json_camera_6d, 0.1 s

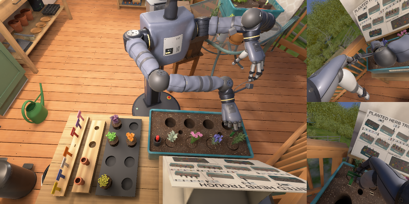R 398 124 768, 31 73 61, -6 65 -76, 0, tips 16 40 124, 24 53 125, 7 53 125, -10 43 56, -22 42 51. L 421 -148 743, -4 57 82, -41 -76 51, 96, tips 15 12 123, 21 -106 124, 4 -106 125, -13 -107 122, -28 -104 102. Base. Camera 1699, 4 -57 -82
{"right": {"position": [0.398, 0.124, 0.768], "rotation": [0.950, -0.195, -0.245, -0.062, 0.650, -0.758], "gripper": 0.000, "thumb": [0.016, 0.040, 0.124], "index": [0.024, 0.053, 0.125], "middle": [0.007, 0.053, 0.125], "ring": [-0.010, 0.043, 0.056], "little": [-0.022, 0.042, 0.051]}, "left": {"position": [0.421, -0.148, 0.743], "rotation": [-0.912, 0.314, -0.262, -0.408, -0.757, 0.511], "gripper": 0.096, "thumb": [0.015, 0.012, 0.123], "index": [0.021, -0.106, 0.124], "middle": [0.004, -0.106, 0.125], "ring": [-0.013, -0.107, 0.122], "little": [-0.028, -0.104, 0.102]}, "base": [0.000, 0.000, 0.000]}

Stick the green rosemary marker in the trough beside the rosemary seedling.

{"right": {"position": [0.399, 0.128, 0.771], "rotation": [0.950, -0.195, -0.245, -0.062, 0.650, -0.758], "gripper": 0.000, "thumb": [0.017, 0.052, 0.119], "index": [0.023, 0.048, 0.123], "middle": [0.006, 0.047, 0.123], "ring": [-0.010, 0.043, 0.056], "little": [-0.021, 0.041, 0.051]}, "left": {"position": [0.421, -0.147, 0.743], "rotation": [-0.912, 0.314, -0.262, -0.408, -0.757, 0.511], "gripper": 0.096, "thumb": [0.015, 0.012, 0.123], "index": [0.021, -0.106, 0.124], "middle": [0.004, -0.106, 0.125], "ring": [-0.013, -0.107, 0.122], "little": [-0.028, -0.104, 0.102]}, "base": [0.000, 0.000, 0.000]}
